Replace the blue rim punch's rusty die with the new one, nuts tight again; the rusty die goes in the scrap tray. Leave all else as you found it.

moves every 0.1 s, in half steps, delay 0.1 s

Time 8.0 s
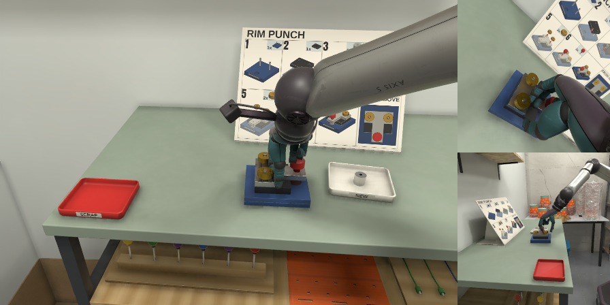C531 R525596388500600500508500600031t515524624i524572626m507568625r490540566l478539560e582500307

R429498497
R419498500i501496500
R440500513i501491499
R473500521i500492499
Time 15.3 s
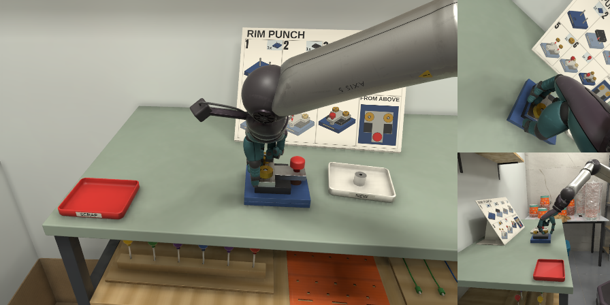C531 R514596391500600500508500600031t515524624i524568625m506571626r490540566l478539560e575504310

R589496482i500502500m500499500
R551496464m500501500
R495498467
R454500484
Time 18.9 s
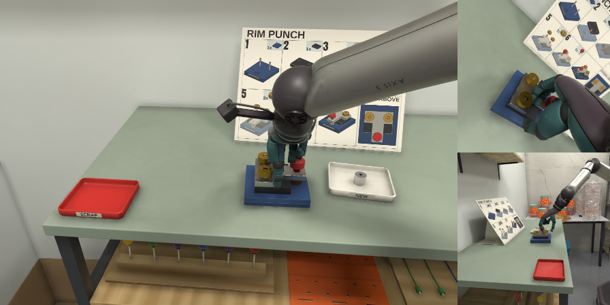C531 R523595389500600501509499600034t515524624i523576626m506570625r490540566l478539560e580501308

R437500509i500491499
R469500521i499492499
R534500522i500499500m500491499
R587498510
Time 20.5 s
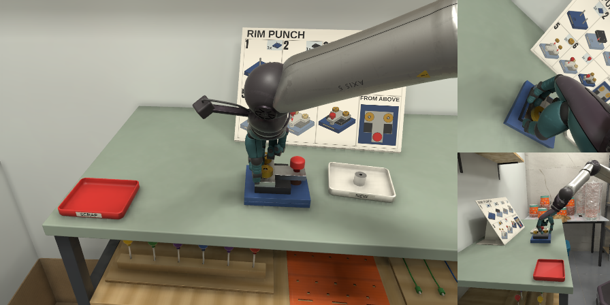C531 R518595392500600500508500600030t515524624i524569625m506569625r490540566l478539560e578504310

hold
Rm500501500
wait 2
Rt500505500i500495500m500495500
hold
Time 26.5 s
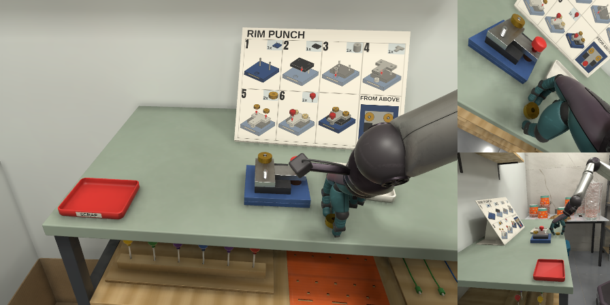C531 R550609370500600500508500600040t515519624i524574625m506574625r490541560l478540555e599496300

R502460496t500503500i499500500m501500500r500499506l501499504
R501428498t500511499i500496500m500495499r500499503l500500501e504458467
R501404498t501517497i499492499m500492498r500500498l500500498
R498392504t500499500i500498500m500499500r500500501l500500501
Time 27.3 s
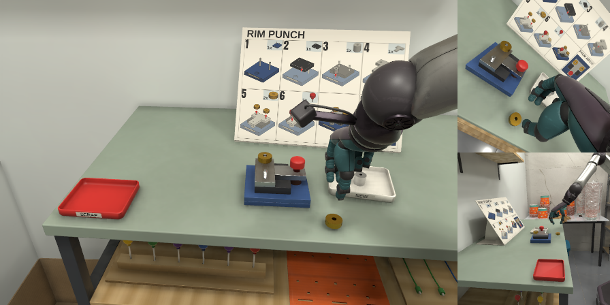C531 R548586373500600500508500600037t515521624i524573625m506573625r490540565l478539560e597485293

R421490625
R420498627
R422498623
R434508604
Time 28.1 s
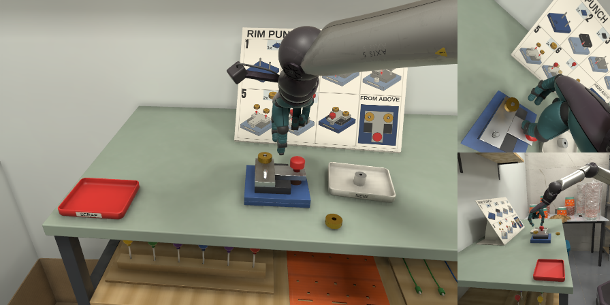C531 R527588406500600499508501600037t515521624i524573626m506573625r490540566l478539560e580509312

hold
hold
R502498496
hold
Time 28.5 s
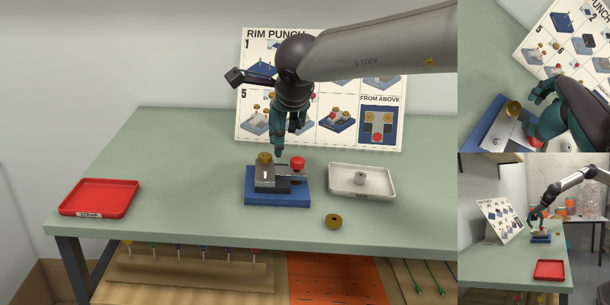C531 R527589407500600500508500600037t515521624i524573626m506573625r490540566l478539560e580509312

hold
R502526496t500503501i500497500m500497501
R502550495t500504500m500498500
R501552478t500502500m500497500
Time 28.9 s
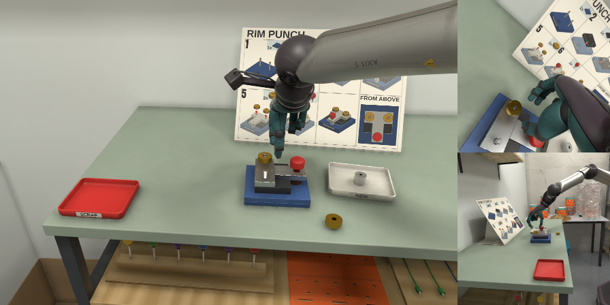C531 R527592406500600500508500600033t515523625i524571626m506571626r490540566l478539560e580511313

R494532464t500506499i499496499m500497499r500500499l501500499
R474510469t499500500i500499500m500499500r500500501l501500500
R452500485r500500501
R430500495r500500501
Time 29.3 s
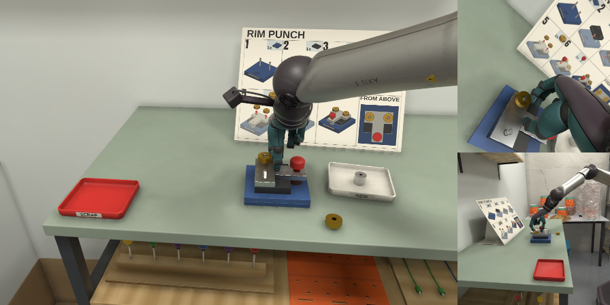C531 R526596403500600500509500600031t515525624i523573626m506570625r490540566l479539559e579510312

R416502498
R435502509t500499500i501492499
R467502520t501501500i500495499m501496499
R535500520t501507499i499497499m500491498r500500498l500500499
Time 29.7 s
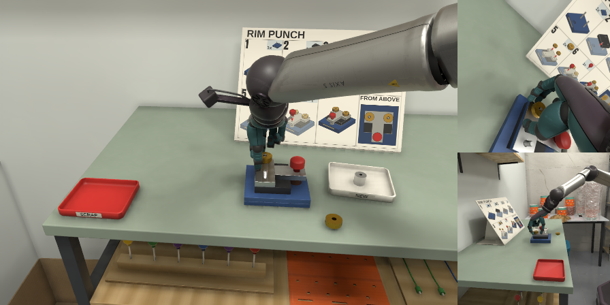C531 R515596405500600500508500600032t514524624i524570625m506573626r490540566l479539560e571514314

R588498508t502513498i499496499m500492498r500500497l500500497
R591498483t500498500i500501500m500499500r499500500l499500500
R555498465r500500501l500500501
R500500470t497493501
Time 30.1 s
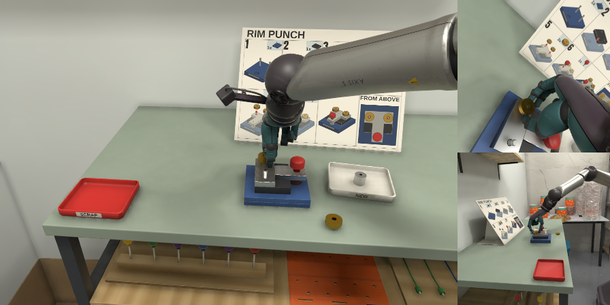C531 R526596404500600500508500600028t516526624i524570625m506569625r490540565l478539559e580511313

R457500483t498495501
R431500494t499499500i500496500
R418500497t501500500
R437500509i500490499
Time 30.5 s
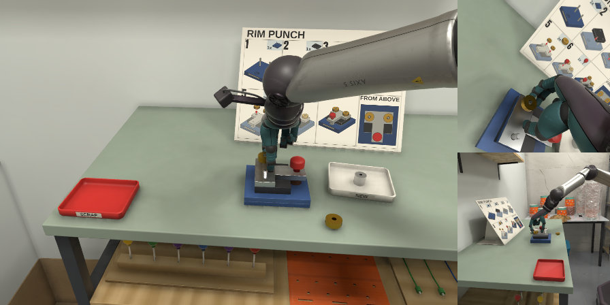C531 R520596404500600500509500600038t514523624i524575626m505575626r490540566l479539559e575512313

R467502520i499491499
R534500522m501490498
R587498510t500501500i500501500m500494499
R590498485m500499500
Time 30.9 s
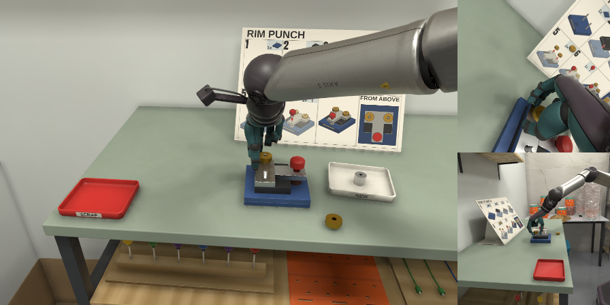C531 R519596406500600500508500600030t516523624i523567625m507570625r490540566l479539559e574515314

R553500464
R495500467i500501500m500501500
R455500482m500501500
R433500494
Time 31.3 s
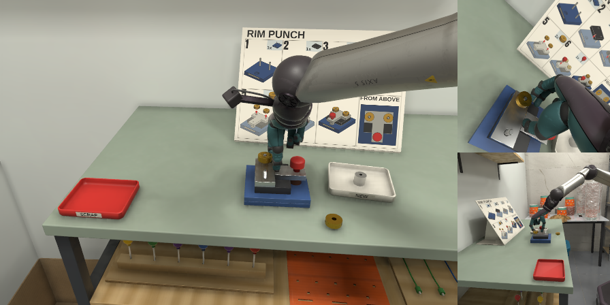C531 R526596403500600500509500600033t515524624i523574626m506569625r490540566l479539559e579511313

R418500497i501495499
R437500509i501490499
R466500522i500491499
R534498522i500498500m500490498
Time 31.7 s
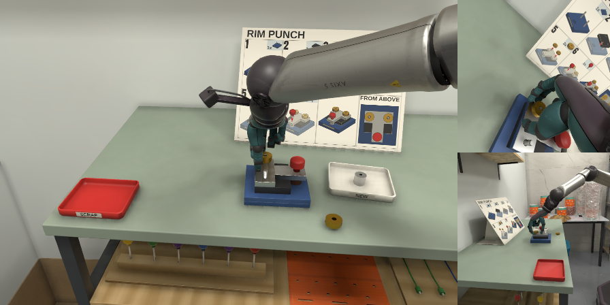C531 R515596405500600500508500600032t514524624i524568625m506573626r490540566l479539559e572514314

R587498510i500501500m500494498
R589498482m500499500
R553500464
R495498467m500501501
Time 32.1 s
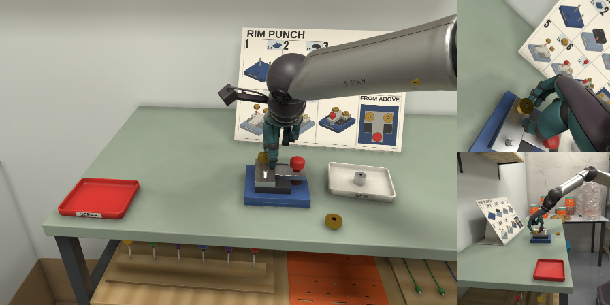C531 R526596404500600500508500600030t515524624i524570625m506569625r490540566l479539559e580512313

R454498484t500499500m500501500
R430500495
R418500497
R437500509i500490499
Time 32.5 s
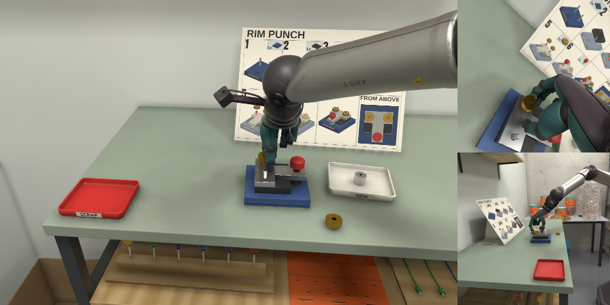C531 R520596404500600500509500600037t515523624i524575626m506575626r490540566l479539559e575512313

R469500521i500491499m501494499
R534498522i500498500m500490498
R587498510i500501500m500494499
R588498484m500499500
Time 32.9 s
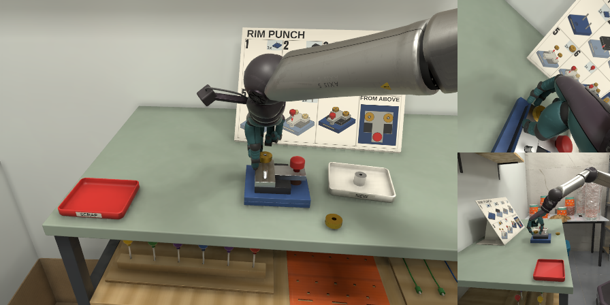C531 R520596406500600500508500600030t515523624i524568625m506569625r490540566l479539559e575515314

R551498464i500502500
R493498466t499501500m500501500
R454498484m500501500
R430500495
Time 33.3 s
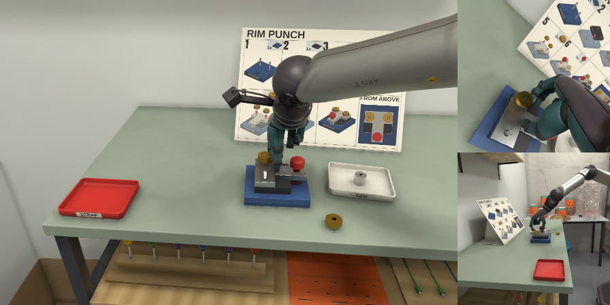C531 R525596403500600500509500600033t515524624i523575626m506569625r490540566l479539559e579511313

R420500498i501494499
R437500509t500499500i500490499
R467500520i500491499
R532498521i500498500m500490498
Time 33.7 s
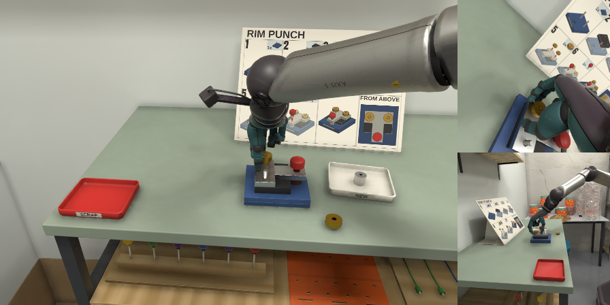C531 R515596405500600500508500600032t515524624i524568625m506573626r490540566l479539559e572515314

R587496510i500501500m500494499
R589496482i500503500m500499500e561466485
R551498464
R493498466m500502500
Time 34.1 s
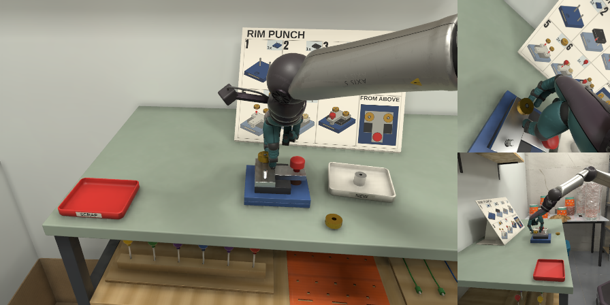C531 R526596404500600500508500600031t515523624i524570625m506569625r490540566l479539559e580511313

R454498484
R432500496i500496500
R420500498
R440500508i500489499
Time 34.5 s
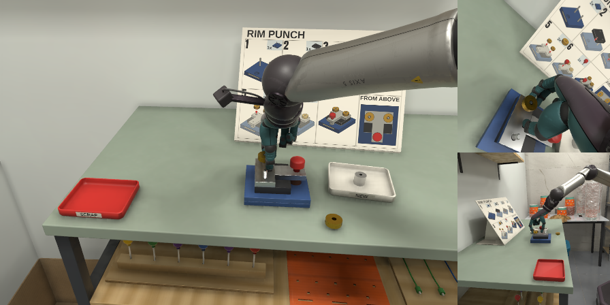C531 R520596404500600500509500600037t515523624i524575626m505576626r490540566l479539559e575512313

R468500519i499491499m501494499
R511498520i500498500m501490498
R543496512i500502500m500494499
R542496503m500499500
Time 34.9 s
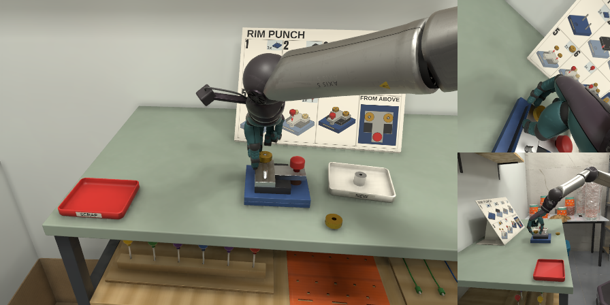C531 R517596406500600500508500600030t515523624i524568625m507569625r490540566l479539559e573515314

R528496497
hold
Rm500501500
hold
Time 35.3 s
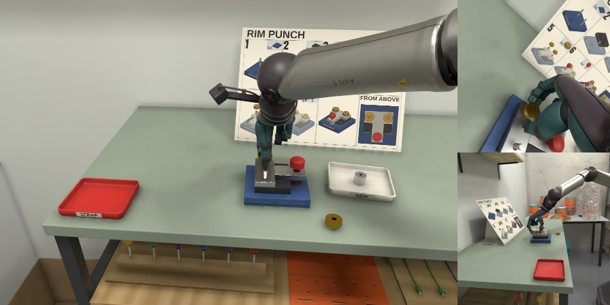C531 R521596406500600500508500600031t515523624i524570625m507569625r490540566l479539559e575514314

hold
R527498499
R545498496
R546498481
R522498464
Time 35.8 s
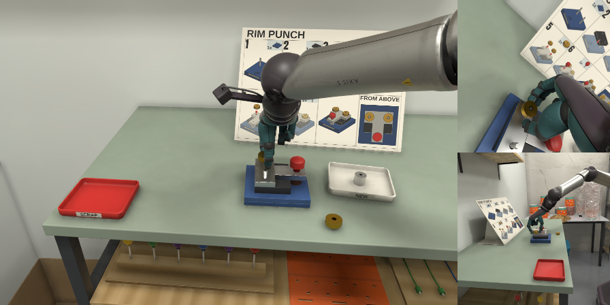C531 R525596406500600500508500600031t515523624i524570625m507570625r490540566l479539559e579513313

R485498469
R454498484
R432500496
R420500498
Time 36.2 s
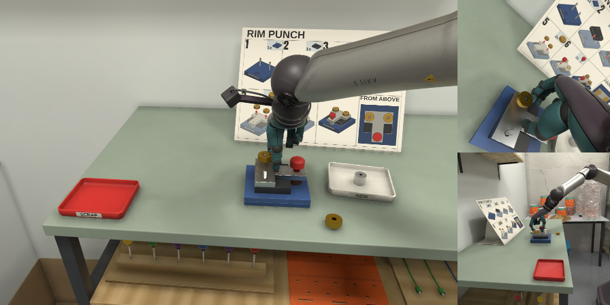C531 R525596403500600500509500600035t515523624i523576626m507570625r490540566l479539559e577511313

R437500509i501490499
R469502521i500492499
R534500522i500498500m500491498
R588498508i500501500
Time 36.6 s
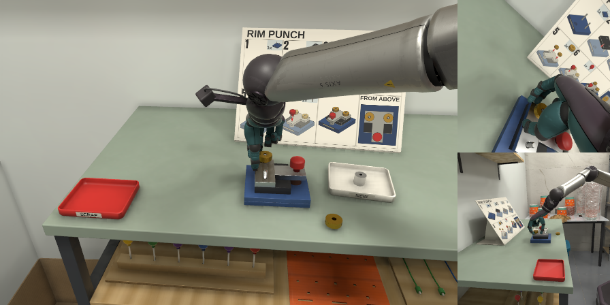C531 R515596406500600500508500600031t515523624i524568625m507571625r490540566l479539559e572515314

R589496482i500502500m500499500
R551496464m500501500
R494498469
R454498484
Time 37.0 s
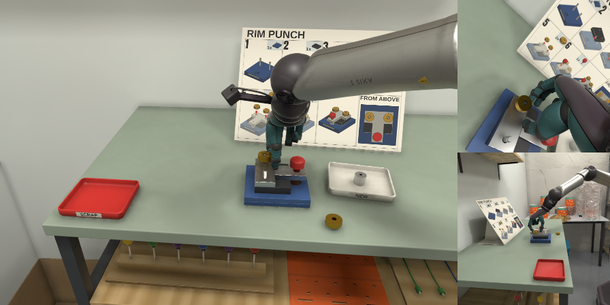C531 R527596404500600500508500600032t515523624i524571625m506570625r490540566l479539559e580511312

R433500494i500497500
R420500498
R437500509i500490499
R469500521i500491499m501494499
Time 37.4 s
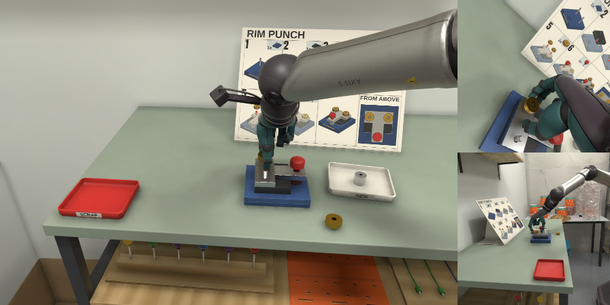C531 R518596404500600500509500600037t515523624i524572626m506578626r490540566l479539559e573513314

R534500522i500498500m500490499
R588498508i500502500m500496500
R589498482m500499500
R551496464m500501500
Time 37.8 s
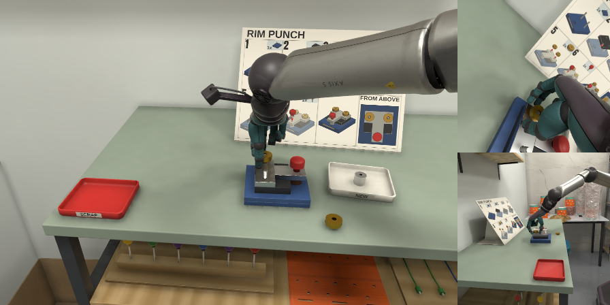C531 R522596406500600500508500600031t515523624i524569625m506569625r490540566l479539559e578513314

R494498469
R454498484
R430500495
R418500497i501495500
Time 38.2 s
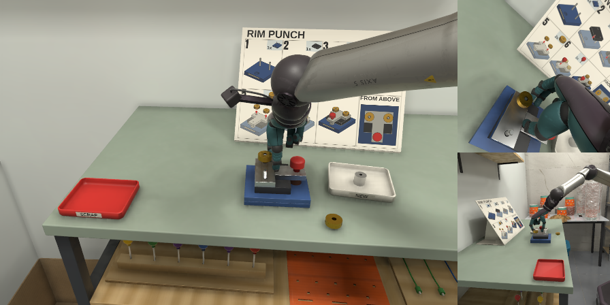C531 R524596403500600500509500600035t515523624i523576626m506570625r490540566l479539559e578511313

R437500509i501490499
R469500521i500492499m501494499
R534498522i500499500m500491498
R588498508
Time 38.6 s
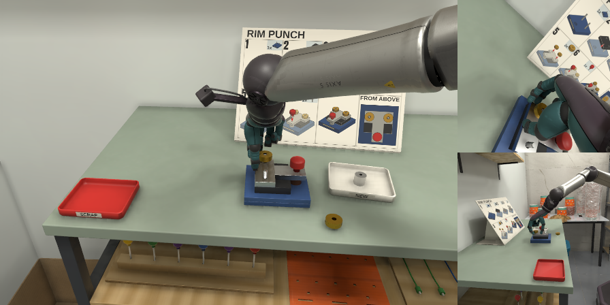C531 R515596405500600500508500600031t515523624i524568625m507571626r490540566l479539559e572516315

R589496482i500502500m500499500
R551496464m500501500e540460483
R494498469m500501500
R454498484
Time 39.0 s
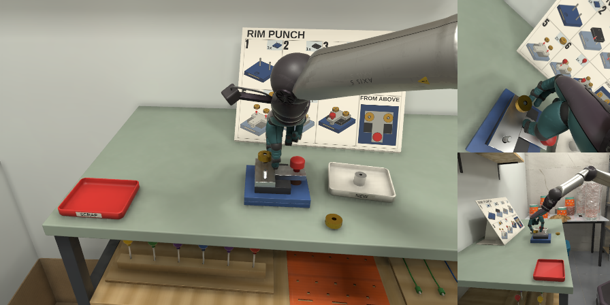C531 R527596404500600500508500600032t515523624i524571625m506570625r490540566l479539559e580510312

R430500495
R418500497i500494499
R439500510i500490499
R469502521i499492499m501494499
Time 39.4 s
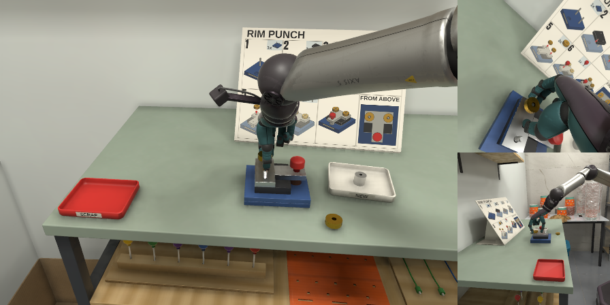C531 R518595404500600500509500600036t515523624i524571625m506578627r490540566l479539559e573513314

R536500522i500499500m501491498
R588498508i500502500
R589496482m500499500
R551496464m499501500
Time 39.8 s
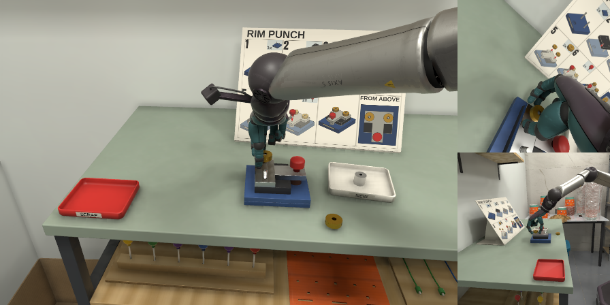C531 R522596407500600500508500600031t515523624i524569625m507569625r490540566l479539559e578513313

R492498468
R454498484
R432500496
R420500498i501495500
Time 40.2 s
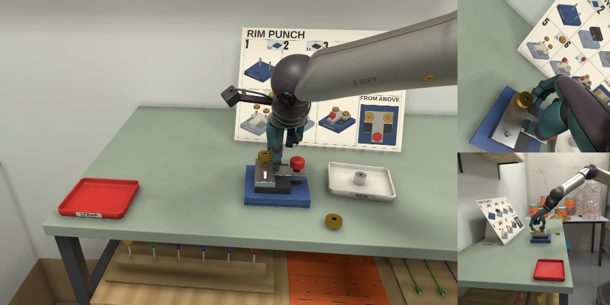C531 R524595403500600500509500600035t515523624i523576626m506570625r490540566l479539559e577511313

R439500510i501490499
R469500521i500492499m501494499
R534500522i500498500m501491499
R586498507i500501500
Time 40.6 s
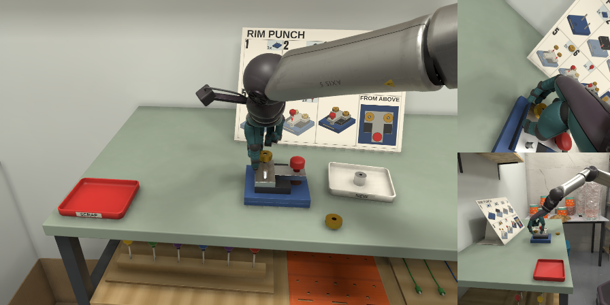C531 R515596406500600500508500600031t515523624i524568625m506571625r490540566l479539559e572515314

R587496481i500502500m500499500
R551496464m500501500
R494498469
R456498485
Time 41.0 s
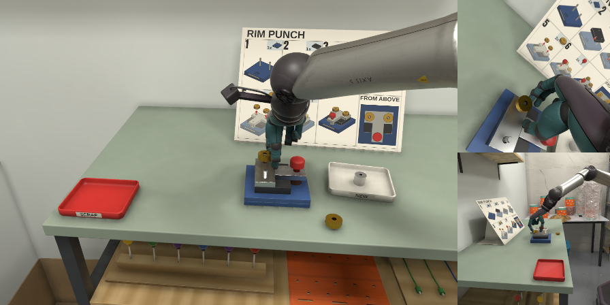C531 R526595404500600500508500600032t515523624i524571625m506569625r490540566l479539559e580510312

R433500494i500497500
R418500497i500494500
R437500509i500490499
R469502521i500492499m501494499
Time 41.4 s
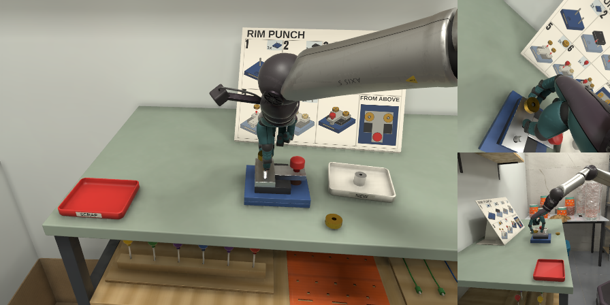C531 R518595404500600500509500600036t515523624i524572626m506578627r490540566l479539559e573513314

R534500522i500499500m500490498
R588498508i500502500m500496499
R587496481m500499500
R551496464m500501500
